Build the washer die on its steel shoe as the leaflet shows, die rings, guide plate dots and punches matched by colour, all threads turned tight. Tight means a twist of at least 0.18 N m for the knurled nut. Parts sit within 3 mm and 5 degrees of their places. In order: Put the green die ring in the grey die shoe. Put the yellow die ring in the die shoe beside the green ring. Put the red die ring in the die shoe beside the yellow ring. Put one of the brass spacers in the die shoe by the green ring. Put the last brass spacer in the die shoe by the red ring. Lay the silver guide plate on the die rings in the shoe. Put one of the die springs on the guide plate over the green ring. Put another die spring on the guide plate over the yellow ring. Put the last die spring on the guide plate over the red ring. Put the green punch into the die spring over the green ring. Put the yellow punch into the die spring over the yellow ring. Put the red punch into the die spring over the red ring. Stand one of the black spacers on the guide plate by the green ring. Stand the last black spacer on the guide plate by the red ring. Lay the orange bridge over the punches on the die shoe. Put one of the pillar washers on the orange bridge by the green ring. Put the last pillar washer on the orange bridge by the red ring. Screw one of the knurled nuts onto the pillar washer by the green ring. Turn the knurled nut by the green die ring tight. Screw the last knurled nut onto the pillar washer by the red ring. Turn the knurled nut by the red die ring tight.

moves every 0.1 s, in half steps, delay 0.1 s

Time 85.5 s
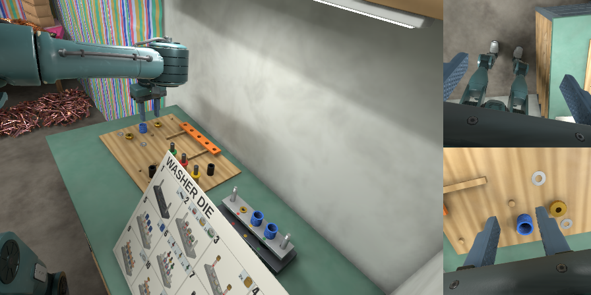C538 R451636452500600499425500434044e477558388 L330554423499600500594501533110e277512371

R469548532
R486530515
hold
hold
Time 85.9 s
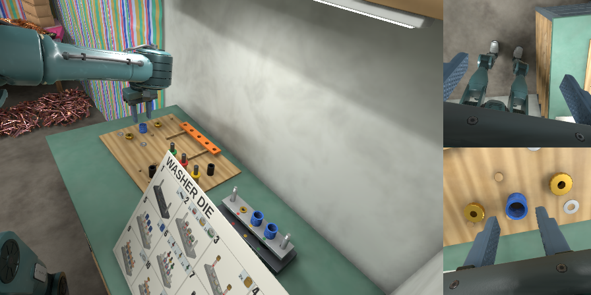C538 R442646462500600499425500433044e468565396 L330555423499600500594501533110e276512371

R502500499
R500506500
R500524500
R500542500
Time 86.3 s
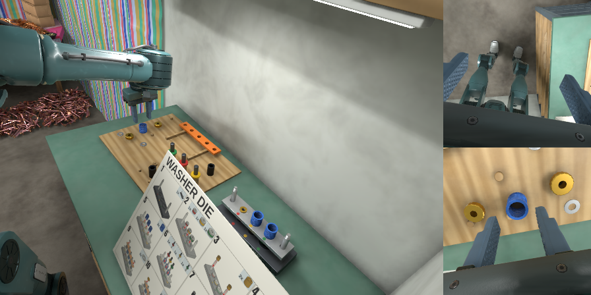C538 R442646462500600500425500433044e468565396 L330554423500600500594501533110e276512371

R500546500
R499538498
R500522500
hold
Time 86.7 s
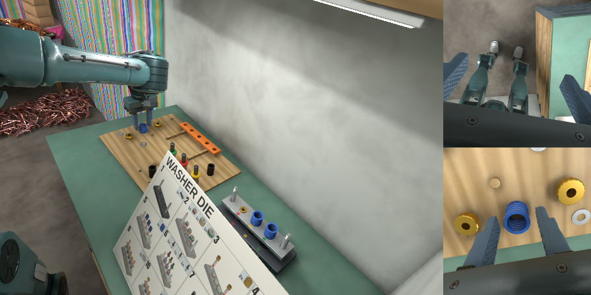C538 R442655462500600500425500433044e465569397 L330554423500600500594501533110e276512371

hold
R502498499500500500476
hold
R500500500
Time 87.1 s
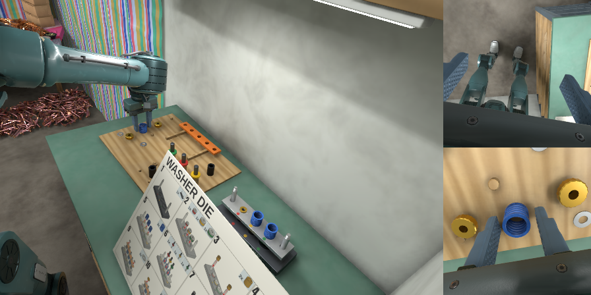C538 R442656462500600500425500433037e465570397 L330554423500600500594501533110e276512371

hold
hold
hold
R500476500
R503448497
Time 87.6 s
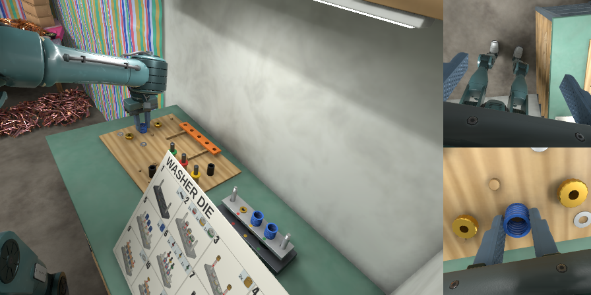C538 R442656462500600500425500433029e465570397 L330554423500600500594501533110e276512371

R514422485
R526412472501502502500
R541416459
R551428445
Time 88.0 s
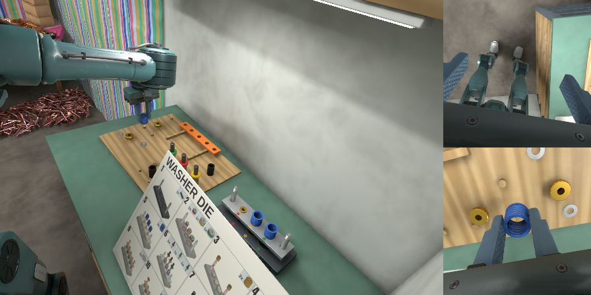C538 R445641459500600501425500434028e472562392 L330555423500600499594501533110e276512371

R558442436
R565456431
R570472427
R572482425
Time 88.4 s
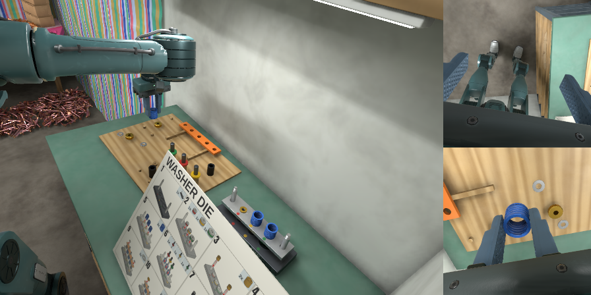C538 R457628445500600501425500434028e483549378 L330554423500600499594501533110e276512371

R573492422
R573498422e515448432
R573500424e510456431
R573500424
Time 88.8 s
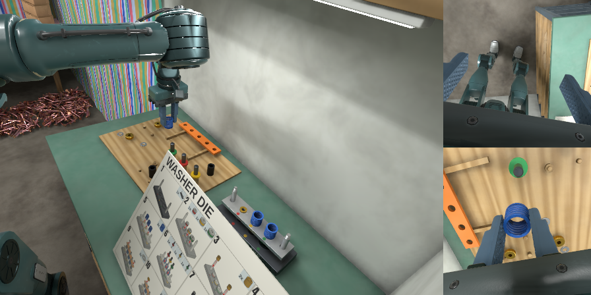C538 R471625431500600500425500434028e488536363 L330554423500600499594501533110e276512371

R573500424
R573500422
R573500422499498498500
R575500422
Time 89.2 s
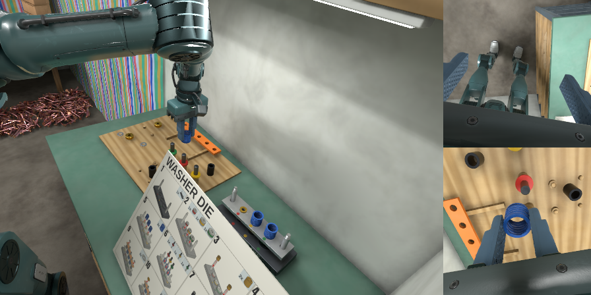C538 R489625412499600500425500434028e489527350 L330554423500600500594501533110e277512371

R573500424e495484447
R573500424
R573500422
R575500422
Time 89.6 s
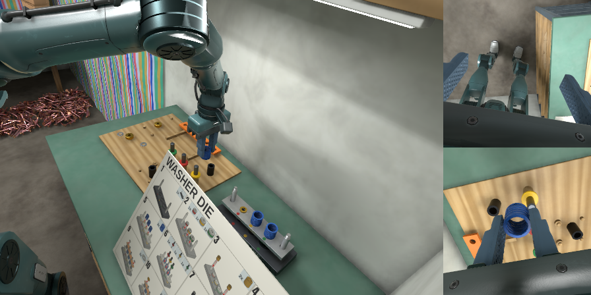C538 R505625395500600501425500433028e487523339 L330554423500600499594501533110e276512371

R573500424
R573502424e497516461
R572516425
R565530429
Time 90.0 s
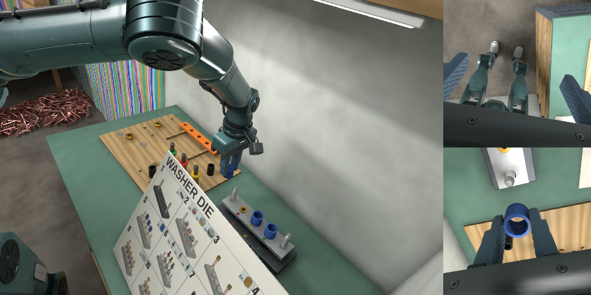C538 R520625380500600500425500434028e486524330 L330554423500600499594501533110e277512371

R548542450
R530548471
R513532487
hold
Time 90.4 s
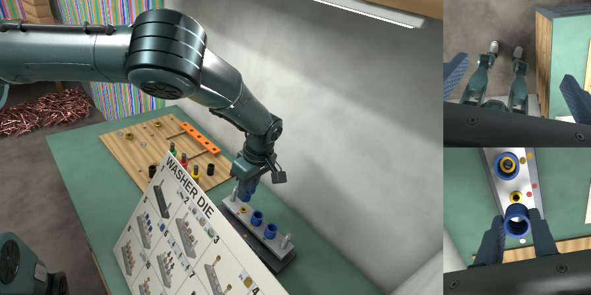C538 R532632367500600500425500434028e488532328 L330554423500600500594501533110e277512371

hold
hold
R503518501
R502536499
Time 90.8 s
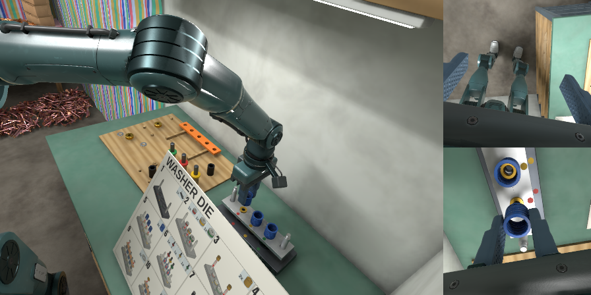C538 R533635366500600500425500433028e488533328 L330554423500600500594501533110e277512371

R500536500
R500528500
R500522500
R500518500
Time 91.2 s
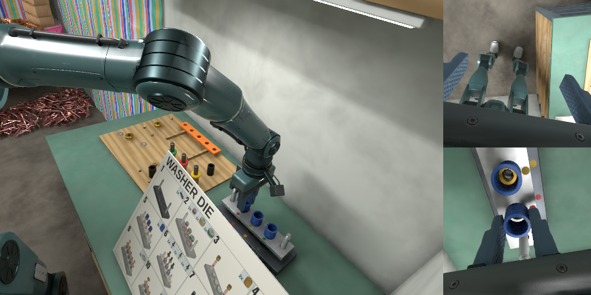C538 R533642366500600500425500433028e489537331 L330554423500600500594501533110e277512371

hold
R500504500
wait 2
R500504500500500500511
hold
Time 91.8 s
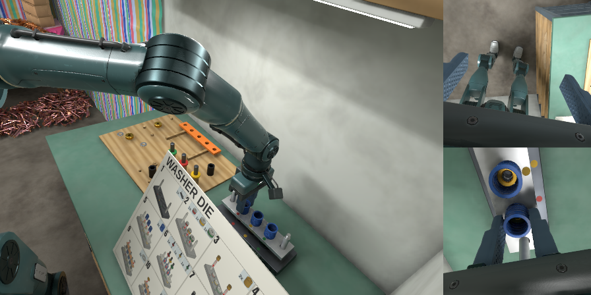C538 R533644366500600500425500433028e489539331 L330555423500600500594501533110e277512371

hold
R500500500
R498482501
R495452504
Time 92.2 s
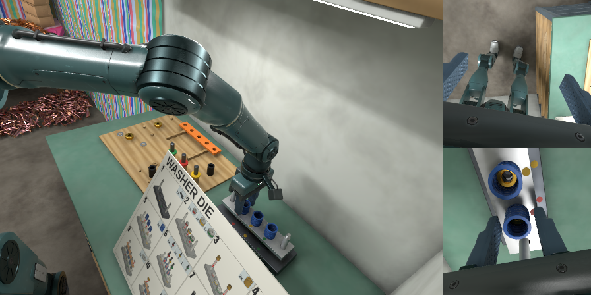C538 R533645366500600500425500433039e489539331 L330554423500600499594501533110e277512371

R479438520e490454484
R452444546e492456496
R432460566500500500487
R423474573
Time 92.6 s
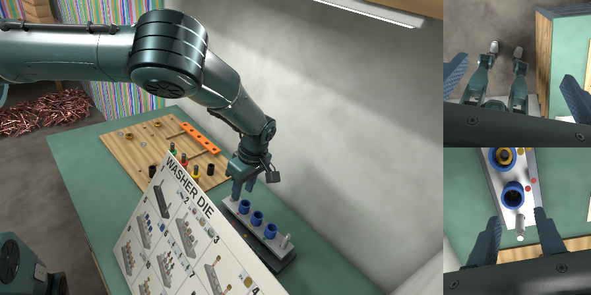C538 R528634371500600500425501434039e488530329 L330554423499600500594501533110e277512371

R420484576
R421490578
R420494576e504498537
R420498576501502502500
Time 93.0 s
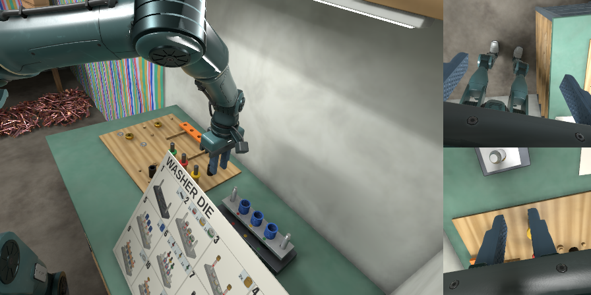C538 R511629387501600500425500433026e487524337 L330554423499600500594501533110e277512371

R421500578
R420504576
R420504576
R422506575
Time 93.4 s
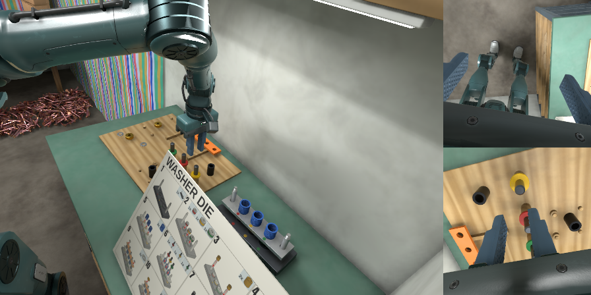C538 R493629404500600500425500434026e488526347 L330554423499600500594501533110e277512371

R428510569
R440514559
R460512539
hold
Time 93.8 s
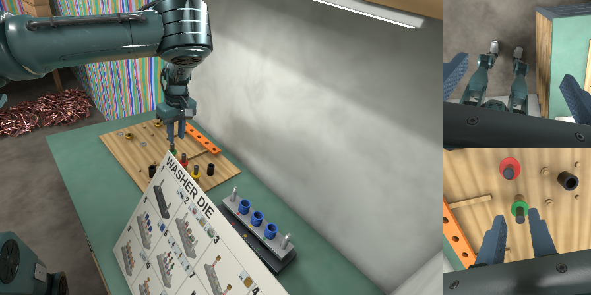C538 R478631419500600500425500434026e489533358 L330554423499600500594501533110e277512371

R499500503
hold
R500500500
R500512500
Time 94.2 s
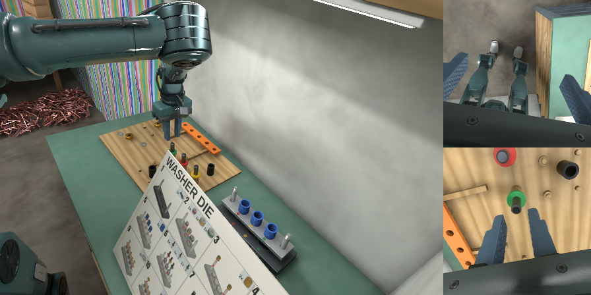C538 R476632421500600500425500434026e489534360 L330554423499600500594501533110e277512371

R502532499
R502546499
R500550500
R500544500
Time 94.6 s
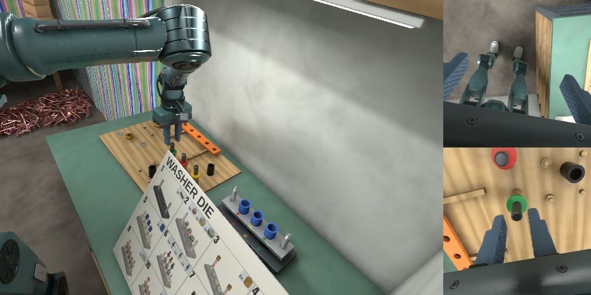C538 R476638421500600500425500434026e488536363 L330554423500600500594501533110e277512371

R500534500
R500522500
hold
hold
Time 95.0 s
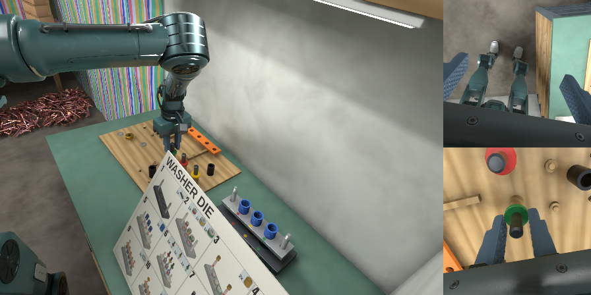C538 R476645421500600500425500434026e488540366 L330554423500600500594501533110e276512371

R500500500500500500480
hold
hold
hold
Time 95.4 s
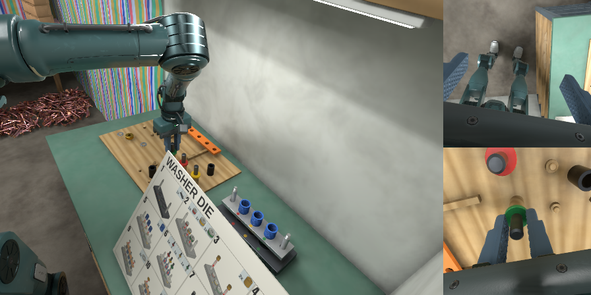C538 R476646421500600500425500434018e488540366 L330554423500600500594501533110e276512371

hold
hold
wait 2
R500478500
R500456500
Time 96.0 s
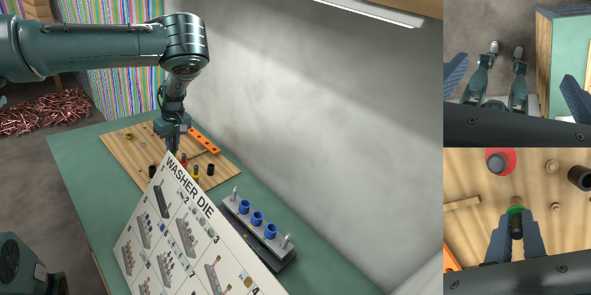C538 R476646421500600500425500434013e488540366 L330554423499600500594501533110e277512371

R500444500e506482468
R504442499e505482466
R523442488
R546444474
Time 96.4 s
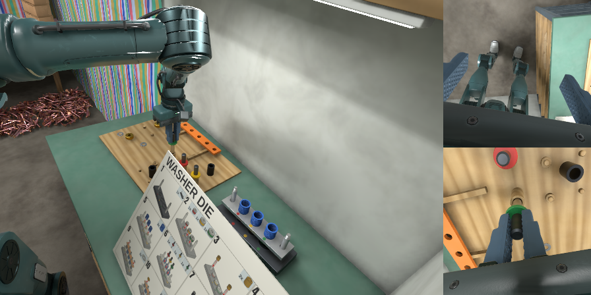C538 R477633420500600501425500434013e489536361 L330555423500600499594501533110e277512371

R567454462
R581466453
R588478447
R588484442
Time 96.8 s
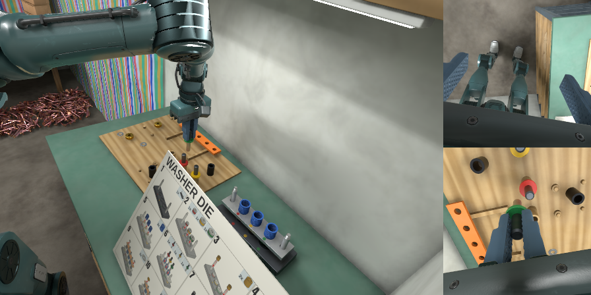C538 R492625412499600500425500434013e489528350 L330554423500600500594501533110e277512371

R585490439e498492458
R581496434499500498500
R580498431
R579498429
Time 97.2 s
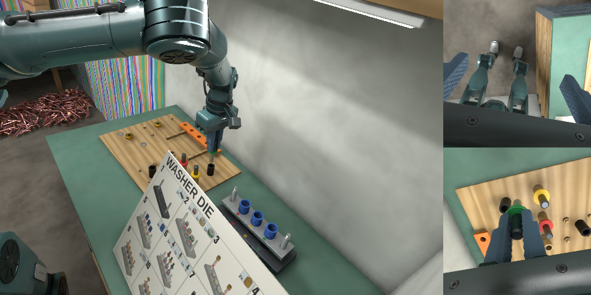C538 R508623400500600500425500434013e488525341 L330554423500600500594501533110e276512371

R574500426
R572500425
R568500422e498516465
R565500419e498520463
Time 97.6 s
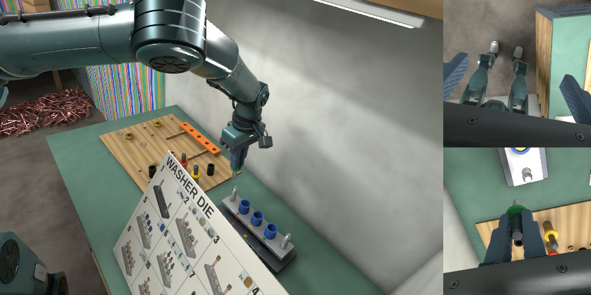C538 R527623382500600500425500434013e487526334 L330554423500600499594501533110e276512371

R562502415
R561502412
R557504413
R553506412
